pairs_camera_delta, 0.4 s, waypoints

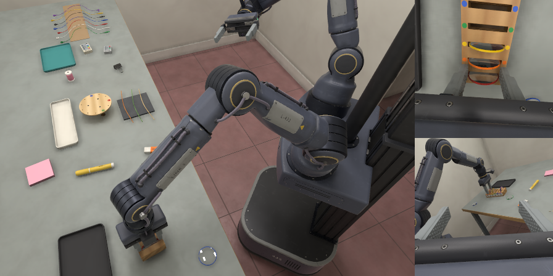R 86 -346 970, -41 75 -53, -86 -12 50, 110. L -158 276 757, 0 65 76, 85 -40 34, 49. Camera 1609, 2 -63 -78

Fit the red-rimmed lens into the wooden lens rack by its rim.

R: position x=+0 y=+0 z=+0 rotation rx=+0.0 ry=+0.0 rz=+0.0 | L: position x=+0 y=+0 z=+0 grip=+13
